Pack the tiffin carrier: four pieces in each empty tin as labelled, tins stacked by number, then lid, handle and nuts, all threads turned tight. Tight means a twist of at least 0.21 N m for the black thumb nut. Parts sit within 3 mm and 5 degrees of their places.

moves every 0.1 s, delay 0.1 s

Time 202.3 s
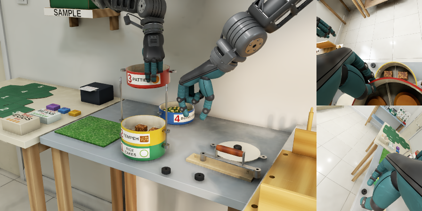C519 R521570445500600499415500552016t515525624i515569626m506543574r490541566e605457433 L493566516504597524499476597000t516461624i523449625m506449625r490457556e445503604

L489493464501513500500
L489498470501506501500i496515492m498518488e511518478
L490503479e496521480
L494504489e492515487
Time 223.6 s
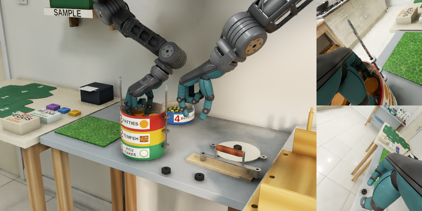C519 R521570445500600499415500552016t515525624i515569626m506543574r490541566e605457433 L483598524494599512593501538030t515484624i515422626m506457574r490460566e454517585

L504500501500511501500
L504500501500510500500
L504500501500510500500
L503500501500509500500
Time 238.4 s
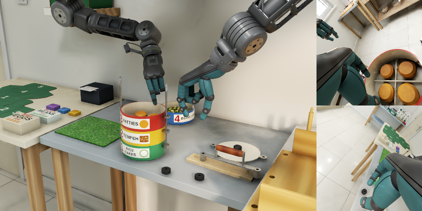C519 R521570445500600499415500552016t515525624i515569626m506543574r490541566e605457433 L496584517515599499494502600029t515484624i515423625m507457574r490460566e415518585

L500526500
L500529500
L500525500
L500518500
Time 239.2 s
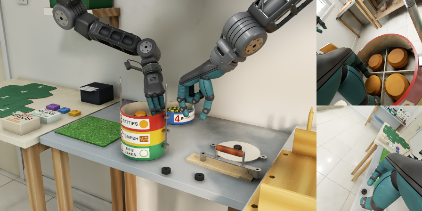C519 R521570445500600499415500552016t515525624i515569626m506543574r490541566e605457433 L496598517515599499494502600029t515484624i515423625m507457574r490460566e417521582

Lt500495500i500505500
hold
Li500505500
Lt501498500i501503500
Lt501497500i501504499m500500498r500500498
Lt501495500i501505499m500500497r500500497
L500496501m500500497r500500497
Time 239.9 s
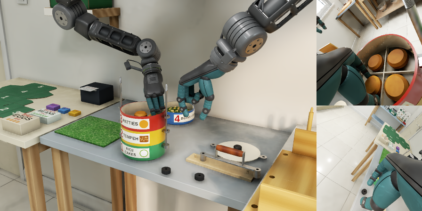C519 R521570445500600499415500552016t515525624i515569626m506543574r490541566e605457433 L496598517514599499494502600025t515482624i515426625m507457573r490460565e417521582

L500489501m500500497r500500497
L500480500
L500474500
L500473500
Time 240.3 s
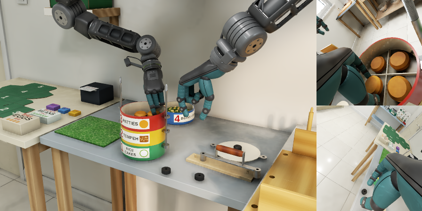C519 R521570445500600499415500552016t515525624i515569626m506543574r490541566e605457433 L496594517514599499494502600024t515481625i515427625m507457569r490460561e416520583

L500478500
L500486500
hold
hold
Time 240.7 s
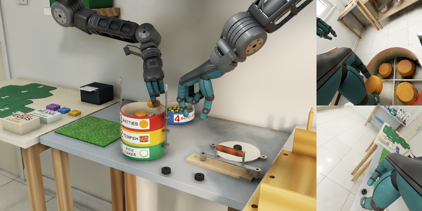C519 R521570445500600499415500552016t515525624i515569626m506543574r490541566e605457433 L496585517514599499494502600024t515481625i515427625m507457569r490460561e415519585

L500500500
hold
L501500499500498500500
L502502498500493500500
L502506498500489500500
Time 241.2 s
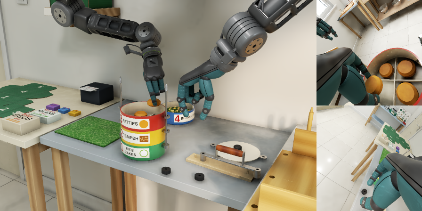C519 R521570445500600499415500552016t515525624i515569626m506543574r490541566e605457433 L496585517514599499493502600024t515481625i515427625m507457569r490460561e415519585

L502511498500488500500
L501517498500490500500
L501524499
L500526500
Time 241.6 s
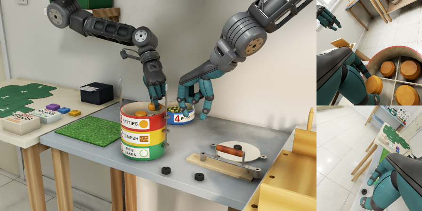C519 R521570445500600499415500552016t515525624i515569626m506543574r490541566e605457433 L497589516514599501478502598024t515481625i515427625m507457569r490460561e411520581

L500521500
L500513500
hold
L500501500
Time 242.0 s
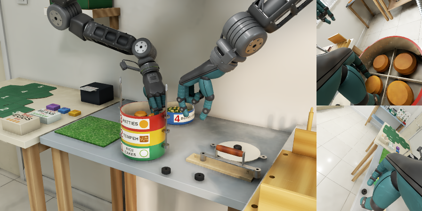C519 R521570445500600499415500552016t515525624i515569626m506543574r490541566e605457433 L497598516514599501477502597024t515481625i515427625m507457569r490460561e413521579

hold
hold
Lt500498500i500502500
Lt499500500i500501500
L500499500t500502500i500498500
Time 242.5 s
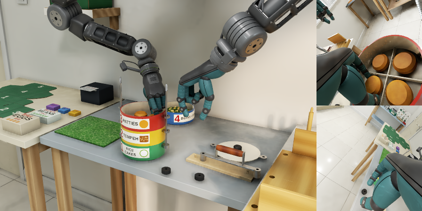C519 R521570445500600499415500552016t515525624i515569626m506543574r490541566e605457433 L497598516514599501477502597024t515481625i515426625m507457569r490460561e413521579

Lt500503500i500497500
hold
Li500499500m500500501r500500501
L500499500
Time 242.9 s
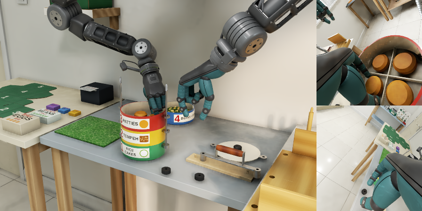C519 R521570445500600499415500552016t515525624i515569626m506543574r490541566e605457433 L497598516514599501477502597028t515484625i515424625m507457569r490460561e413521579

L500498500
L500491500m500500501r500500501
L500481500m500500503r500500503
L501473504t500499500i500499500r500500503
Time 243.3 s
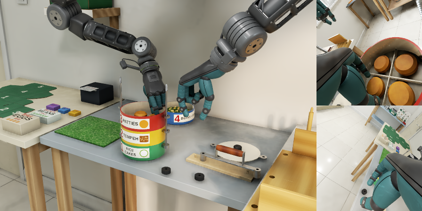C519 R521570445500600499415500552016t515525624i515569626m506543574r490541566e605457433 L497595516514599501477502597029t515484625i515424625m507457571r490460562e412521580

L503470512m500500503
L504475518r500500501
L504485520r500500501
L503493515
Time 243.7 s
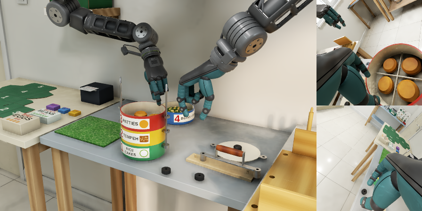C519 R521570445500600499415500552016t515525624i515569626m506543574r490541566e605457433 L498585521514599501477502597028t515483625i515423625m507457574r490460565e411518584

hold
L500500502
hold
hold
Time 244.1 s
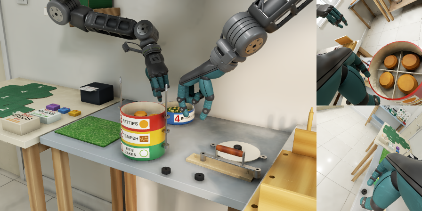C519 R521570445500600499415500552016t515525624i515569626m506543574r490541566e605457433 L498584524514599501477502597028t515483625i515423625m507457574r490460566e411517586

Lt500501500i500499500m500500501
Lt500507501i502491502m499499512
Lt500517501i504483502m498487534
Lt500524499i507477499m499456546
Lt500521497i506482497m501443535
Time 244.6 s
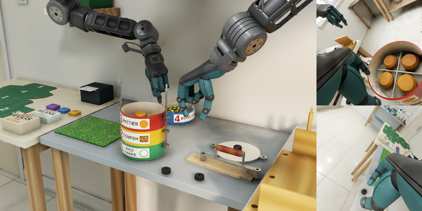C519 R521570445500600499415500552016t515525624i515569626m506543574r490541566e605457433 L498584524514599501477502597042t515491626i517412627m505455590r490460566e411517586

Li505490497m502455515
Lm501476502
hold
hold
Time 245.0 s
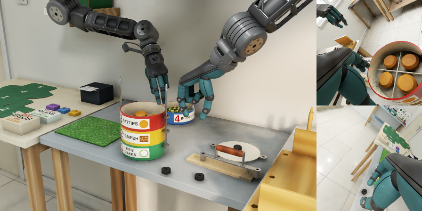C519 R521570445500600499415500552016t515525624i515569626m506543574r490541566e605457433 L498584524514599501477502597096t515512623i524398625m506397626r490460566e411517586

hold
L507497508t500485502i500507500m500509500
L515495517t500483502i500509500m500512500
L524499528502496502500t500486500i500509499m500511499
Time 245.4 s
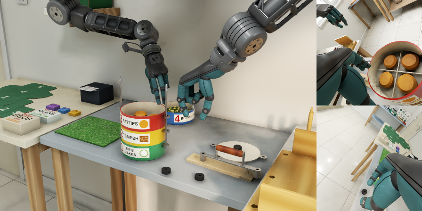C519 R521570445500600499415500552016t515525624i515569626m506543574r490541566e605457433 L499583525514599501477502597095t515509624i524400626m506396626r490460566e411517587

L529507535505492504500t500490500i500508499m500511500
L533512540508488507500t500489500i500510500m500512500
L533515542510485509500t500487500i500512500m500512500
L532518543510482510500t500489500i500512500m500512500
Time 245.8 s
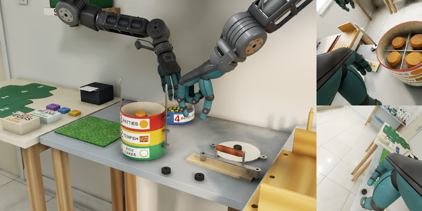C519 R521570445500600499415500552016t515525624i515569626m506543574r490541566e605457433 L510585539508599509468495594062t515491625i524414625m506413626r490460566e420517589

L529520544509482511500t500491500i500512500m500512500
L527521544508484510500t500491500i500511500m500512500
L525523544507487508500t500499499i500502499m500501499
L521525542504492505500t500496499i500502499m500502499r500500498
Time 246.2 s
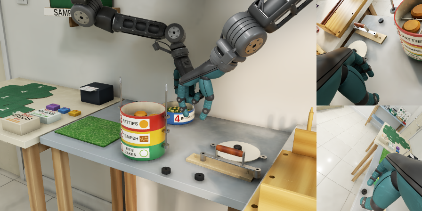C519 R521570445500600499415500552016t515525624i515569626m506543574r490541566e605457433 L522594558489597521448476582034t515478625i524429626m506428625r490460566e433518588

L517525538t500500499i500501500m500501500r500500501
L511522528t500497500i500504500m500504500r500500499
L506518516501500500500t500498500r500499498
L502511507r500500497
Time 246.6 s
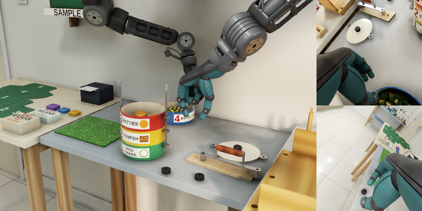C519 R521570445500600499415500552016t515525624i515569626m506543574r490541566e605457433 L529604573483596523444471577029t515475624i524432625m506430625r490460566e443518587

Lt500501500i500499500r500500502
Lt500498500i500501500m500501500r500500501
Lt500499500i500499500m501500500r500500502
Lt500498500i500501500m500501500r500500499
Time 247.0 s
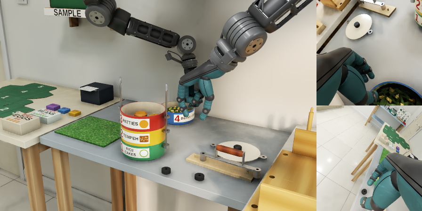C519 R521570445500600499415500552016t515525624i515569626m506543574r490541566e605457433 L530606575483596524444470577025t515473624i524433625m506432625r490459565e445518587

Lt500502501i500498501m500499501r500500501
L500505500t500498500i500501500m500501500r500500499
L501513500t499500500i500499500m500501500r500500501
L501521499t500496499i500502499m500502499r500500499
L500526499t500497500i500504500m500504500r500500501
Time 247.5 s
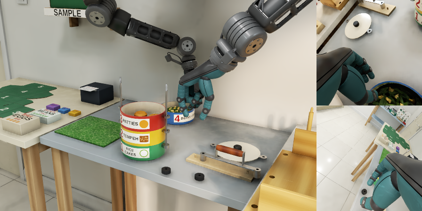C519 R521570445500600499415500552016t515525624i515569626m506543574r490541566e605457433 L530609575483596524444470577024t515472624i524433625m506433625r490460565e446518586

L500526500i500501500m500501500
L500520500t500498500m500501500r500500498
L500512500t500501500i500500501r500500501
L500506500t500498500i500502500m500502500r500500499
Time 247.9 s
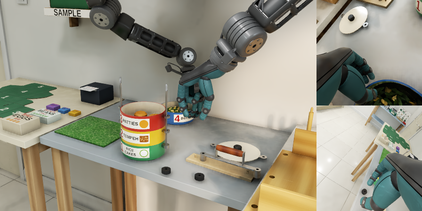C519 R521570445500600499415500552016t515525624i515569626m506543574r490541566e605457433 L530619575483596524444470577019t515469624i524435625m506435625r490459565e451520581

Lt500501500i500499500m500500501r500500502
Lt500496500i500501500m500501500r500500499
Li500501500m500501500r500500498
Lt501488497i499506499m500506498r500500497
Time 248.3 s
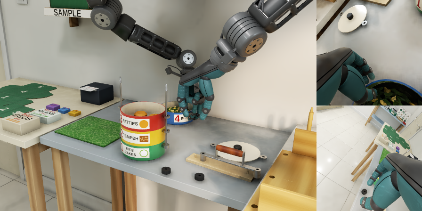C519 R521570445500600499415500552016t515525624i515569626m506543574r490541566e605457433 L530620575483596524444470577018t515469624i524435625m506436625r490460565e451520581

Lt500497500i500505500m500505500r500500502
Lt499499501i500504500
Lt499506501i500503500m500503501
Li500505500m500504500
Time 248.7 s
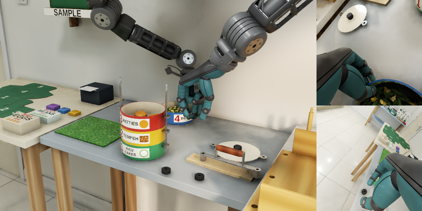C519 R521570445500600499415500552016t515525624i515569626m506543574r490541566e605457433 L530620575483596524444470577007t516463624i523440625m506441625r490460565e451520581

Lm500505500
Li500504500m500505500
Li500505500m500505500
Lt501495499i500502499m500502499
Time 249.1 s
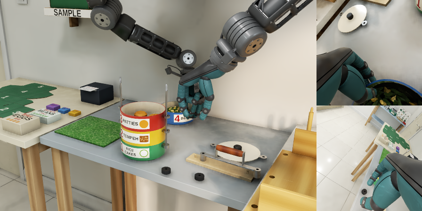C519 R521570445500600499415500552016t515525624i515569626m506543574r490541566e605457433 L530620575483596524444470577007t515468624i524445625m506446625r490460566e451520581

Lt502480494i498508496m499508495r500500498
L499500501t504468486i496514493m498514491r500500497
Lt504468483i496516492m498516490r500500497
L500496500t504467482i497517492m497518489r500500497
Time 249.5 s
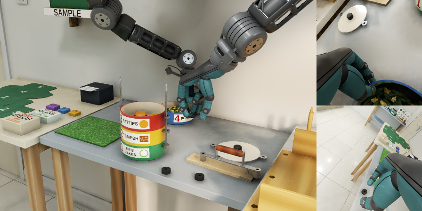C519 R521570445500600499415500552016t515525624i515569626m506543574r490541566e605457433 L530620575483596524444471577000t516462623i522450624m508448624r490459564e451520581

L500490500i497515493r500500497
L501486500r500500497
L500484501r500500497
L500487501t505465481i495513494m498517490r500499497
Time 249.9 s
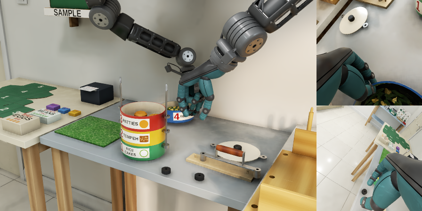C519 R521570445500600499415500552016t515525624i515569626m506543574r490541566e605457433 L530617575483596524443471577000t515462623i524451624m507449624r490459561e449520582

hold
hold
Li495513493r500499498
hold
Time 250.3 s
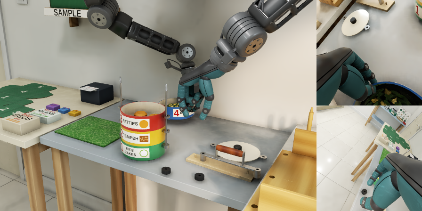C519 R521570445500600499415500552016t515525624i515569626m506543574r490541566e605457433 L530614575483596523443471577000t515462623i524451624m506449624r490458558e448520584

L500493499501499501500
L499483496503498502500
L493473490504502502500e487495512
L485465482505510502500e483493515
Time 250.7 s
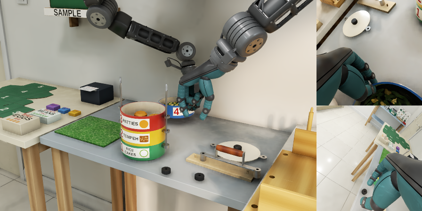C519 R521570445500600499415500552016t515525624i515569626m506543574r490541566e605457433 L530611574482595524443470576000t515462623i525452624m506449624r490458556e446519584

L478463475504519502500e482493515
L474464469503526502500e484493514
L471467466501530502500e486492513
L470468464501531501500e489492512
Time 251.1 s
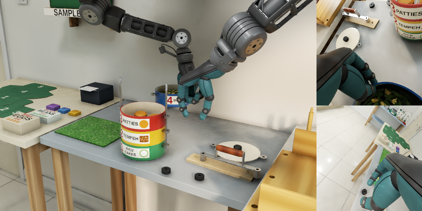C519 R521570445500600499415500552016t515525624i515569626m506543574r490541566e605457433 L520595563490594533467466588000t515462623i525452624m506449624r490458556e437516592

L469469461501531501500
L468469458501531501500
L468470456501530501500
L468471455501528501500
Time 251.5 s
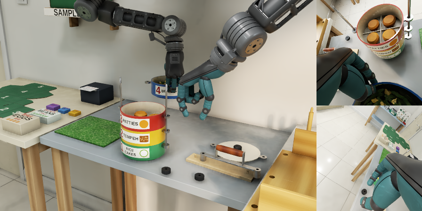C519 R521570445500600499415500552016t515525624i515569626m506543574r490541566e605457433 L509584549503594535503465594000t515462623i525452624m506449624r490458556e434514595

L468473454501525501500
L469474454501522501500
L470476453501517500500
L471477451501511500500
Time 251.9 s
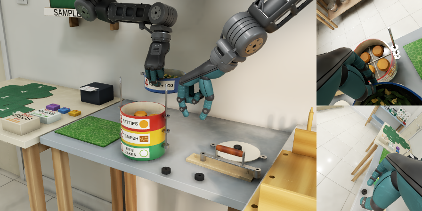C519 R521570445500600499415500552016t515525624i515569626m506543574r490541566e605457433 L496573530515594532537465586000t515462623i525452624m506449624r490458556e435514594

L472480452500506500500
L475484456
L480490465
L486496473
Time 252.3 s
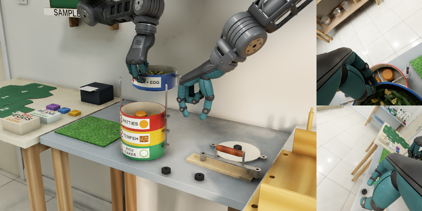C519 R521570445500600499415500552016t515525624i515569626m506543574r490541566e605457433 L485565511518594529546465582000t515462623i525452624m506449624r490458556e439519587

L491500484
L496501493
hold
hold
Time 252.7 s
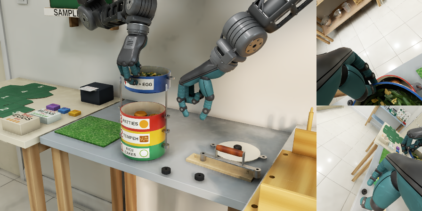C519 R521570445500600499415500552016t515525624i515569626m506543574r490541566e605457433 L480564503518594529546466582000t515462623i525452624m506449624r490458556e440522583

L500498500502500499500t505464480i495514493m499516491r500499500
hold
hold
L498499496
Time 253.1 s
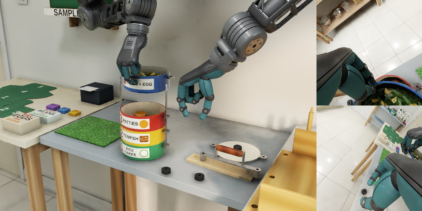C519 R521570445500600499415500552016t515525624i515569626m506543574r490541566e605457433 L480564503518594530546465582000t515462623i520450624m505450624r490457556e440522582

L495500492
L493500488500500499500
L492500487
L493500489499500500500
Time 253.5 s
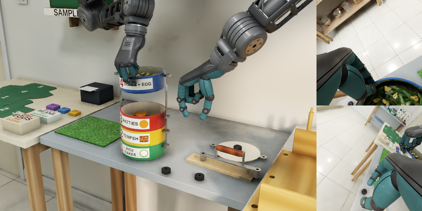C519 R521570445500600499415500552016t515525624i515569626m506543574r490541566e605457433 L479565500519594530545465582000t515462623i519450625m505450624r490457556e440522581

L494501492
L497503497
L499504499
L500504500t504465480i500516492m499514491
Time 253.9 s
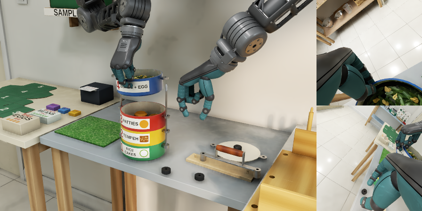C519 R521570445500600499415500552016t515525624i515569626m506543574r490541566e605457433 L476566497518594528546467582000t515462623i519450624m505450624r490457556e439523579

L500504500
L500504500
L500504500
L500504500t503465480i498514492
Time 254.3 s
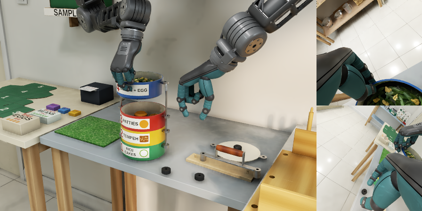C519 R521570445500600499415500552016t515525624i515569626m506543574r490541566e605457433 L476568497518594528546467582000t516462623i522450624m507450625r490457556e439523579

L500504500
L500502500
hold
hold
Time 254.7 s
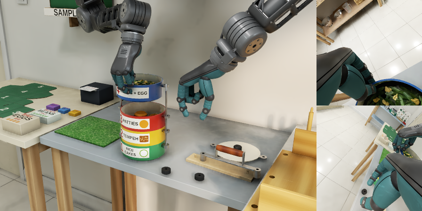C519 R521570445500600499415500552016t515525624i515569626m506543574r490541566e605457433 L476570497518594528546467582000t516462623i521450624m507449625r490457556e439523579

L500493500
L500488500
L500485500
L500486500t502465480i499514493m498516490
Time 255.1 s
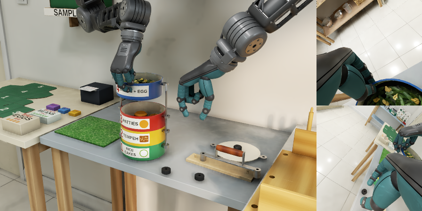C519 R521570445500600499415500552016t515525624i515569626m506543574r490541566e605457433 L476568497518594528546467582000t516462623i521450624m507449624r490457556e439523579

L500491500
hold
Li500516493m499515491
hold
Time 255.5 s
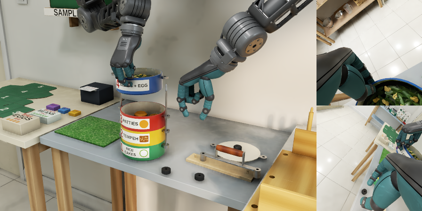C519 R521570445500600499415500552016t515525624i515569626m506543574r490541566e605457433 L476564497518594528546467583000t515462623i519449624m505450624r490457556e440523579

hold
L499499500502503500500
L499499500502506500500t502465480i499514492
L500499501502508500500
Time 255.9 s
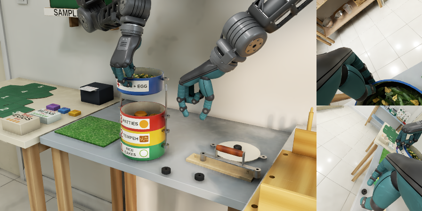C519 R521570445500600499415500552016t515525624i515569626m506543574r490541566e605457433 L476564497518594528547466582000t515462623i521450624m506449624r490457556e440523579

L500499501502509500500
L499499501503509500500i498513494m498516490
L499499500503507500500
L500499500502504500500
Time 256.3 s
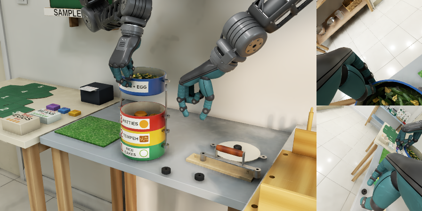C519 R521570445500600499415500552016t515525624i515569626m506543574r490541566e605457433 L476564497521594527557465575000t515462623i521450624m506449624r490457556e444523579

L500499500t501465480i499515493
hold
Li498513494
Lt502465480i495505498
